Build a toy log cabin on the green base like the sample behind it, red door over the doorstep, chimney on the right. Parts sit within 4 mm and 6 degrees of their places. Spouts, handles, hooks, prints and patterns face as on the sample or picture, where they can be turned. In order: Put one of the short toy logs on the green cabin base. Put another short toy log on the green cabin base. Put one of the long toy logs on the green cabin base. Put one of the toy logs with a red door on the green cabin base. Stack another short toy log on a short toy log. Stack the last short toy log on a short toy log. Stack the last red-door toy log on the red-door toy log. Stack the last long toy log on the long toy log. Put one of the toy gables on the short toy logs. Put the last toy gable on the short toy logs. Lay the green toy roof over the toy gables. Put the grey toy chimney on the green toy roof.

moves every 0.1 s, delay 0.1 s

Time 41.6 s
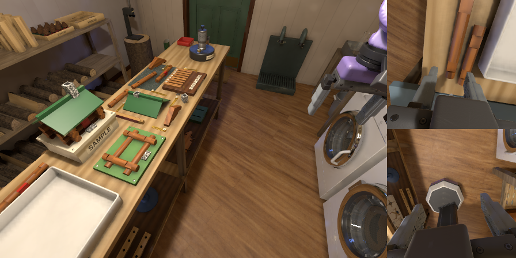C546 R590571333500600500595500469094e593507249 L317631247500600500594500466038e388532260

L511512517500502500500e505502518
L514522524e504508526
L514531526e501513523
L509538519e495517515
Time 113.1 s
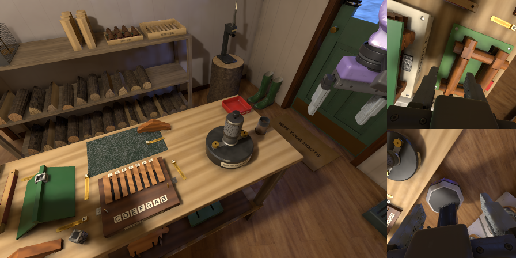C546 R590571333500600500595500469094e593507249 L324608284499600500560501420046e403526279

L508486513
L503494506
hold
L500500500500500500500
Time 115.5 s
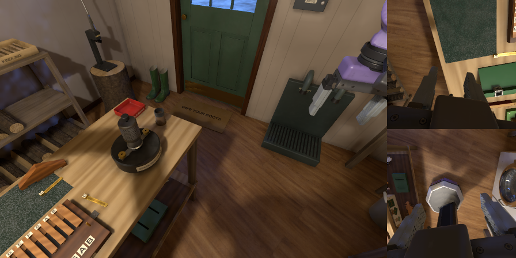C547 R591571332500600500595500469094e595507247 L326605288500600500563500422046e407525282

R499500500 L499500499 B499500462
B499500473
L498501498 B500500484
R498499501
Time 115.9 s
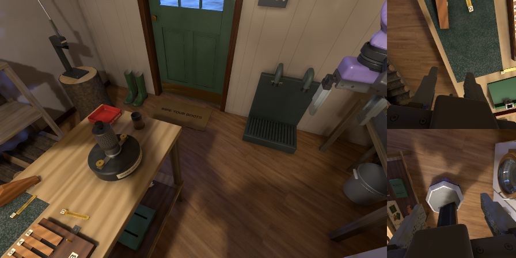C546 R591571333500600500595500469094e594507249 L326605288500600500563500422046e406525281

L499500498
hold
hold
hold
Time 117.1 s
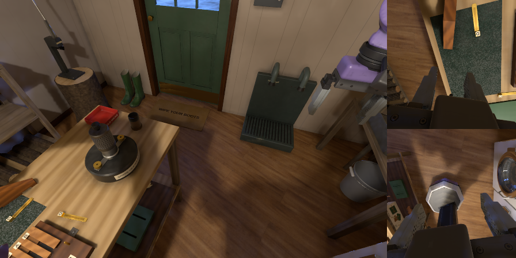C546 R590571333500600500595500469094e594507249 L333619301500600500576500435046e409529288

L513521520500492500500
L507512511
hold
hold
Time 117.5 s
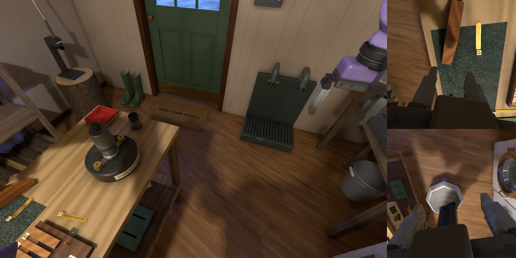C546 R590571333500600500595500469094e594507249 L337624306500600500581500441046e411532292

hold
hold
L503507512500500500491
L507516522
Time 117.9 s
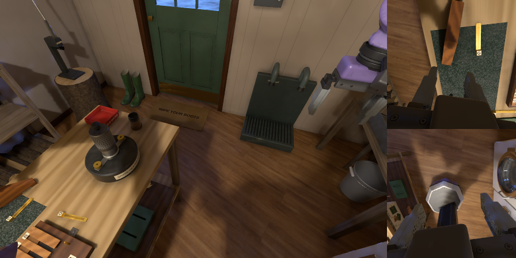C546 R590570333500600500595500469094e594507250 L337626308500600500581500441037e411533293

L512530527500501500500
L514540524
L511543516e498522513
L505540507e495522510
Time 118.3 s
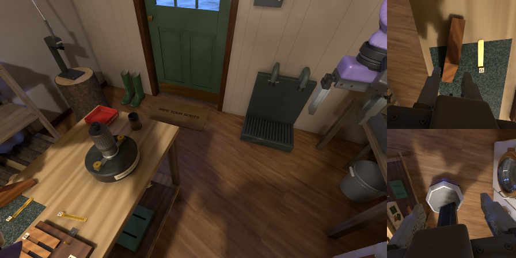C547 R590571333500600500595500469094e594507249 L341639316500600500580500440037e410539297

L501532501e494518506
L500523499e494513503
L500512500
L500505500
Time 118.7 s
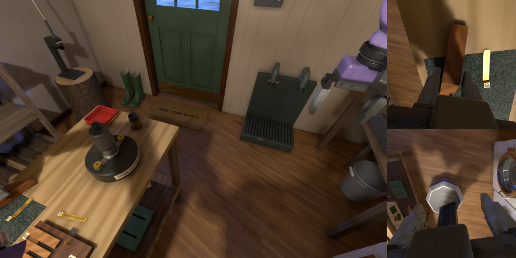C546 R591570333500600500595500469094e594507249 L342647316500600500580500440037e409544299

hold
L501500500500500500481
hold
L500499500
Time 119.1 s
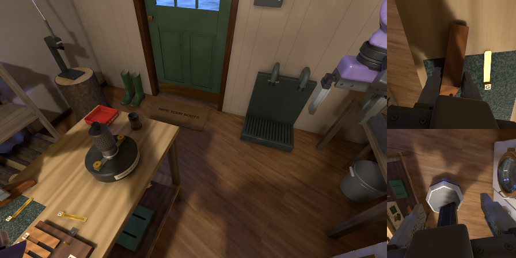C546 R590570333500600500595500469094e594507249 L342647316500600500580500440027e408545299

hold
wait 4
L500486500
L500471500
L500453502500499500500
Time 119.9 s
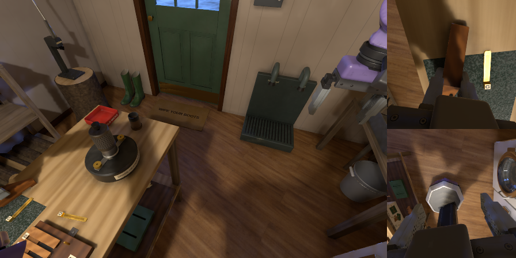C546 R591570333500600500595500469094e594507249 L342645316500600500580500440027e410542298

L501443503500498500500e515474493
L502437508500495500500e516475494
L503437514500493500500e516478494
L503439520500490500500e512482494
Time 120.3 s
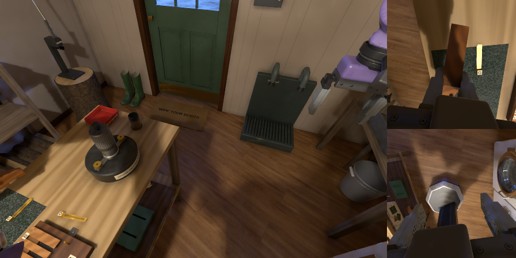C546 R590570333500600500595500469094e594507249 L342625318500600500582500443027e415533296

L503441523500489500500e509487495
L503442524500487500500
L503444524500487500500
L503453521500489500500
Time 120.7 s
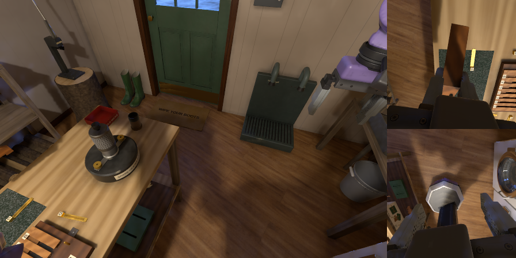C546 R591571333500600500595500469094e594507249 L343603326500600500590500456027e418528293

L503465516500492499500
L502480509
hold
hold
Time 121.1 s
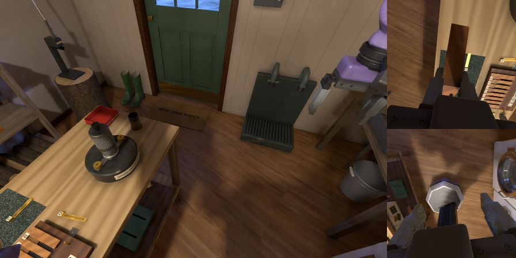C546 R590571333500600500595500469094e594507249 L344591332500600500593500464027e417527292

hold
hold
B500500502
B500500507
B500500515
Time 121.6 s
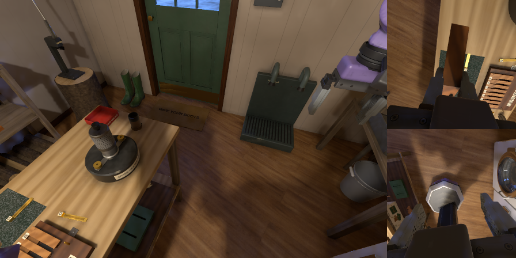C546 R590571333500600500595500469094e594507250 L344591332500600500593500464027e417527292

B500500524
L498500499 B500500532
R498499500 B500500539
B500500546
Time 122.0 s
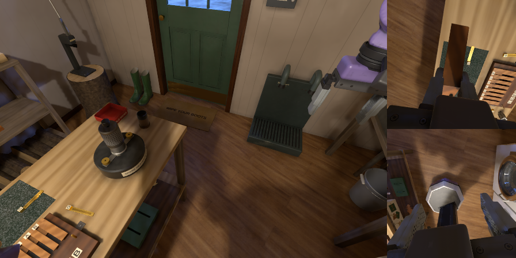C546 R590571333500600500595500469094e593507251 L343591332500600500593500464027e415528290

R499500500 L500499499 B500500553
B500500559
L499500498500499500500 B500500565
R499500500 B500500570
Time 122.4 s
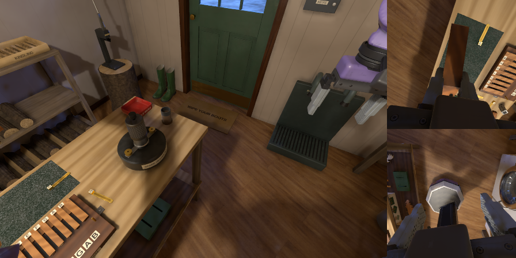C546 R590571333500600500595500469094e593507252 L343591331500600500593500464027e415527289

B500500575
B500500578
B500500581
B500500583
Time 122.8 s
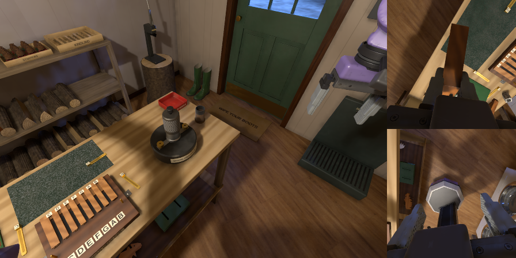C547 R590571333500600500595500469094e593507252 L343592331501600500594499465027e414527289

B500500585
L500499499 B499500586
R500499500 B499500586
B500500585
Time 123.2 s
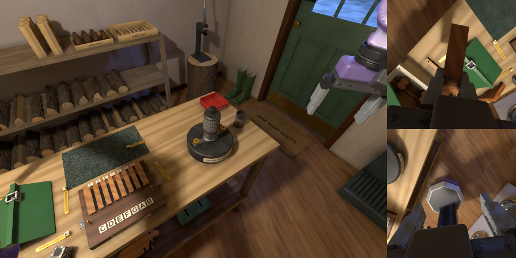C547 R590571333500600500595500469094e593507252 L343591331501600500594499465027e414527288

B500500583
L501499500500500501500 B500500581
B500500577
B500500573
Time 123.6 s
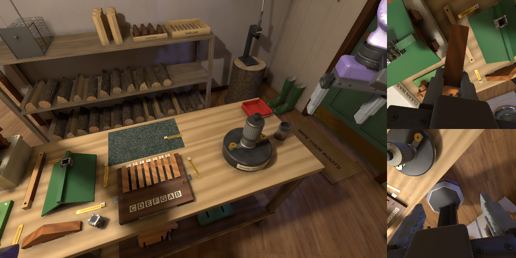C546 R590570333500600500595500469094e593507252 L343591331500600500594500465027e415527289

R501500499 B500500569
B500500564
R501500499 L501499500 B500500558
B500500551
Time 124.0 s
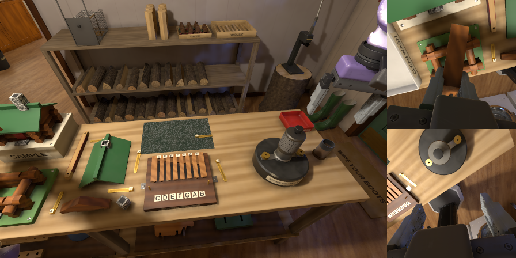C546 R590570333500600500595500469094e593507251 L343591331500600500594500465027e416527290

L502499501 B500500544
B500500537
B500500529
R501500499 B500500521
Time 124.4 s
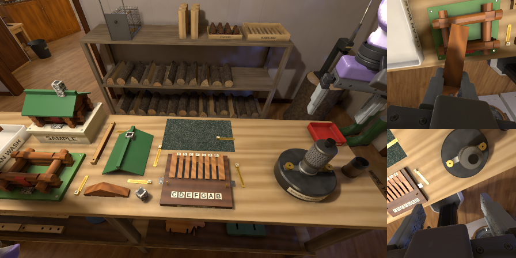C546 R590570333500600500595500469094e594507250 L343591331500600500594500465027e417527291

R502500499 L501499501 B500500513
L502499501500501500500
hold
hold
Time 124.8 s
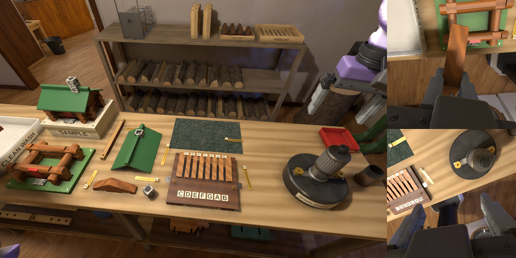C546 R590570333500600500595500469094e594507249 L344591332500600500593500464027e417527292

hold
hold
hold
L502509507500497500500
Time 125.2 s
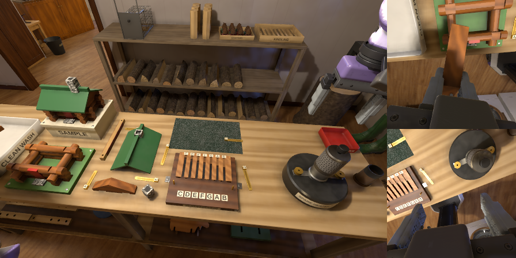C546 R590570333500600500595500469094e594507249 L344591332500600500593500464027e417527292

L504519514500494500500
L507533524500491500500
L508541531500489500500
L509546534500487500500
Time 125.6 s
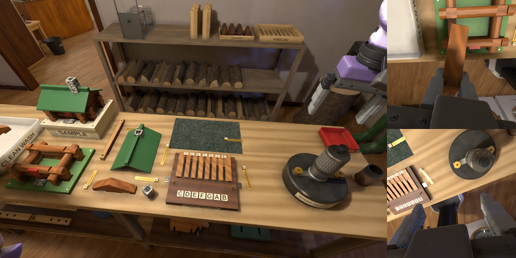C546 R590570333500600500595500469094e594507250 L345599338500600500596500472027e416533296

L508545533500487500500
L507537526501489500500e499528516
L506527520501492501500e500522512
L504515511e501512507
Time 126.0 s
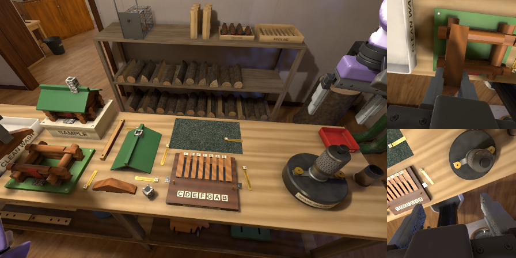C547 R590570333500600500595500469094e594507249 L348615348500600500599500486027e416543302

L502506505500498500500
hold
hold
hold
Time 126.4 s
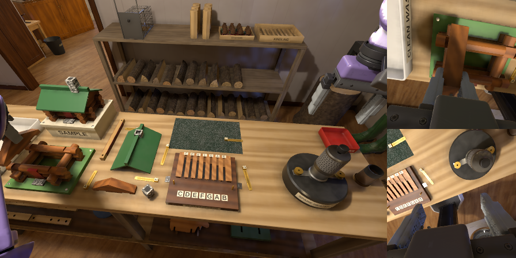C546 R590570333500600500595500469094e594507249 L348617351500600500599500489027e415545303

hold
hold
hold
L500498499
hold
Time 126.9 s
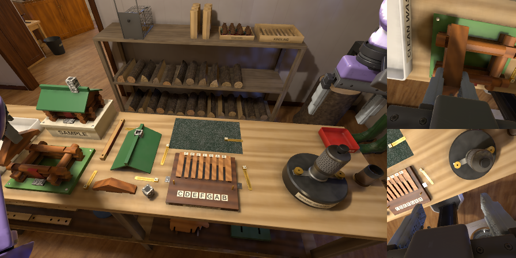C546 R590570333500600500595500469094e594507249 L348617350500600500599500489027e415545302

hold
hold
L498507496501499504500
L495515493501498508500
L496522493501498510500
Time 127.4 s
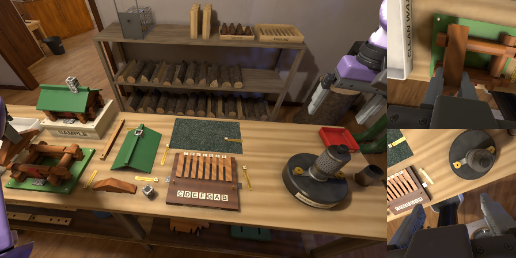C546 R590570333500600500595500469094e594507249 L348618350498600500599502490027e418544303

L499523496501499510500
L501519498501500508500
L501513499
L501507499500500503500
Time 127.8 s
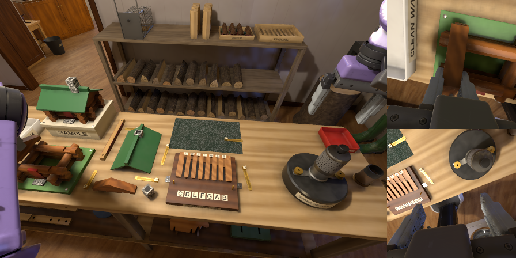C546 R590570333500600500595500469094e594507249 L347626348486599501599514491027e423545306

L501505499500500501500
hold
L502501500
L503500500
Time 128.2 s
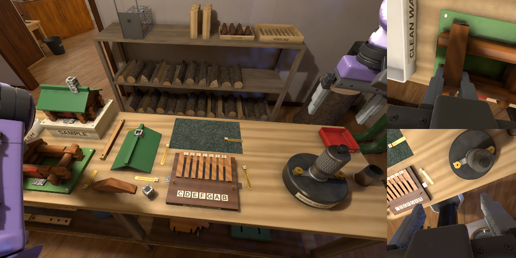C546 R590570333500600500595500469094e594507249 L348628348485599502598515491027e424545307

L503500500500500498500
L501501500499500496500
L499502500499500493500
L497503500499500491500
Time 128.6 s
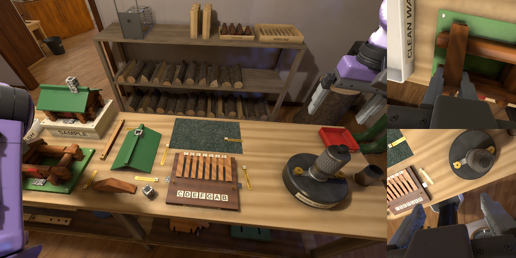C546 R590570333500600500595500469094e594507249 L348628348488599501599512491027e421546306

L496502500499500491500
L496502500500500493500
L497501500500500495500
L498501500
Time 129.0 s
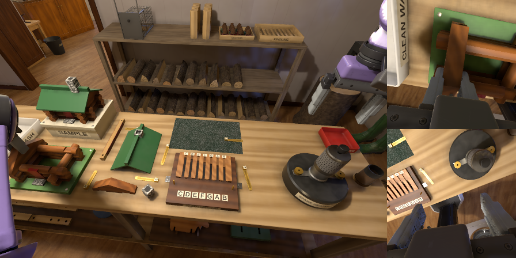C546 R590570333500600500595500469094e594507249 L347629348498600500600502491027e414549304

hold
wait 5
L499500500
hold
hold
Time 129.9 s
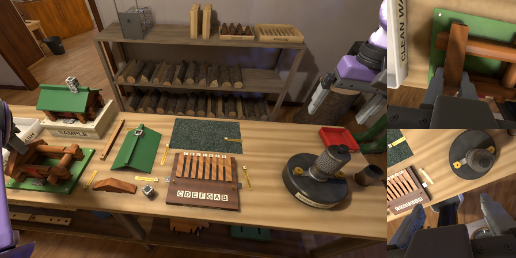C546 R590570333500600500595500469094e594507249 L346630348500600500600500491027e413550304

hold
L500500500500500500519
hold
L500499500
L500496500
L500485500e503495500
L502471499500501500500e506487498
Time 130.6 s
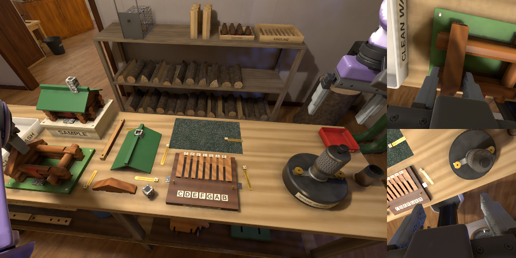C546 R590570333500600500595500469094e594507249 L346628348500600500600500491046e413549303

L510457497500506500500e514474495
L520448494500512500500e522463492
L529446491500517500500e530458490
L536449489500520500500
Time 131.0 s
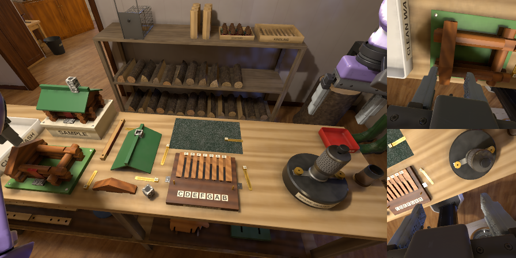C546 R590570333500600500595500469094e594507249 L352611347500600501598500479046e420537301

L539457487499522500500
L539465487499523500500
L539474488499523499500
L539481488499523499500e534477485
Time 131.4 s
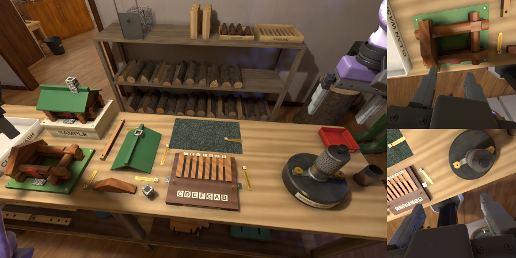C546 R590571333500600500595500469094e594507250 L366598343499600501588501453046e433524296

L540488488499523499500e534482486
L540494488499523500500e534484486
L540498488499523500500e532486485
L539500488500523500500e530487484
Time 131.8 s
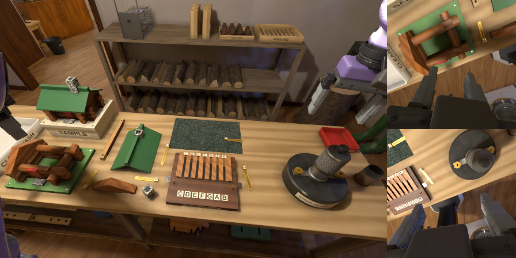C546 R590570333500600500595500469094e594507249 L380594338499600500571501430046e446518290

L539500488500523499500e529488483
L539500488500523499500
L539503488499523500500
L539507488499523500500
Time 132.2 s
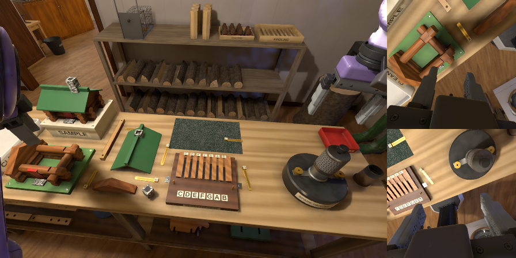C546 R590571333500600500595500469094e594507250 L394595334500600501548501413046e456514284

L539514488499523500500
L538522488500522499500
L537533488500522499500e512496487
L537543488500522499500e502495489
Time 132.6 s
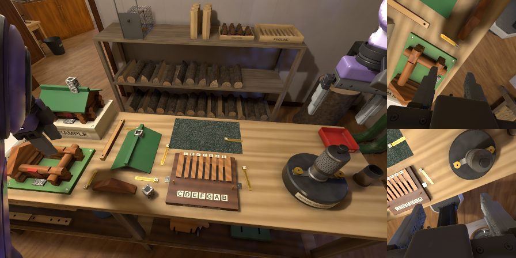C546 R590571333500600500595500469094e594507250 L408602330500600500522500402046e464512278

L537549489500522500500e496495493
L535550490500520500500
L529543491500517500500
L522533493500512500500
